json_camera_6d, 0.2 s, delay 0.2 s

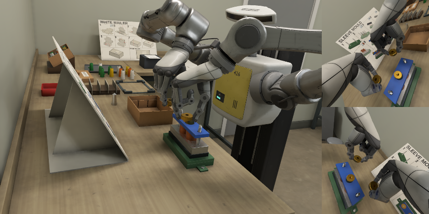R 24 -20 780, -8 93 35, -63 22 -74, 12, tips 15 30 134, 16 70 135, 7 48 68, -11 47 60. L 65 20 681, -7 93 35, 98 12 -12, 13, tips 15 -30 134, 17 -69 136, 7 -48 68, -11 -47 60. Base. Camera 388, 8 -93 -35
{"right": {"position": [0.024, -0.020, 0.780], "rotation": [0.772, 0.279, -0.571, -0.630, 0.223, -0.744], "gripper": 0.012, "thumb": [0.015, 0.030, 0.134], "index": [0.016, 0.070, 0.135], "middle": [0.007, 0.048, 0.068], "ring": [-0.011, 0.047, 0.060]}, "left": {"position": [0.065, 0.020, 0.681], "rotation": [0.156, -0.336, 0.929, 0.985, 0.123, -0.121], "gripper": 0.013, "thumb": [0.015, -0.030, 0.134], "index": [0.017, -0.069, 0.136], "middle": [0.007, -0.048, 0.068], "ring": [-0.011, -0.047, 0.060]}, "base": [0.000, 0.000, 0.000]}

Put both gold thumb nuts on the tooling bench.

{"right": {"position": [-0.045, 0.010, 0.777], "rotation": [0.772, 0.277, -0.572, -0.630, 0.221, -0.744], "gripper": 0.000, "thumb": [0.015, 0.041, 0.132], "index": [0.018, 0.059, 0.132], "middle": [0.007, 0.048, 0.068], "ring": [-0.011, 0.046, 0.060]}, "left": {"position": [-0.005, 0.050, 0.679], "rotation": [0.154, -0.332, 0.931, 0.985, 0.126, -0.118], "gripper": 0.000, "thumb": [0.016, -0.042, 0.131], "index": [0.018, -0.057, 0.132], "middle": [0.007, -0.048, 0.069], "ring": [-0.011, -0.046, 0.060]}, "base": [0.000, 0.000, 0.000]}
